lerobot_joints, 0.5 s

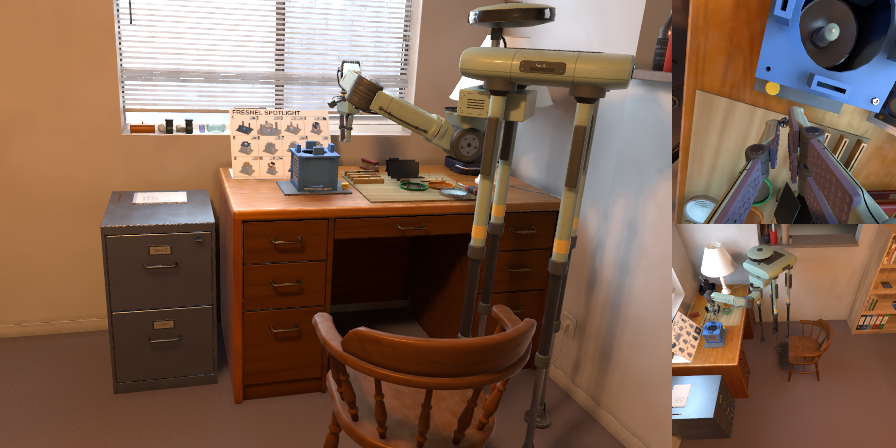R joints -41 113 80 100 66 95 -120, 692 -113 210, 0 0 -100, 84 -54 0, 8. Torso joints 603. Base. Camera -252 1900 576, 41 -86 -31, -89 -45 5
{"j1.pos": -40.6, "j2.pos": 113.1, "j3.pos": 80.0, "j4.pos": 99.9, "j5.pos": 65.6, "j6.pos": 95.3, "j7.pos": -119.9, "grip.pos": 6, "t1.pos": 603.5, "forward.pos": 0.0, "left.pos": 0.0, "turn_left.pos": 0.0}

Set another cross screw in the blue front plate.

{"j1.pos": -43.0, "j2.pos": 113.0, "j3.pos": 82.8, "j4.pos": 88.1, "j5.pos": 67.3, "j6.pos": 97.6, "j7.pos": -145.9, "grip.pos": 0, "t1.pos": 603.3, "forward.pos": 0.1, "left.pos": 0.0, "turn_left.pos": 0.0}
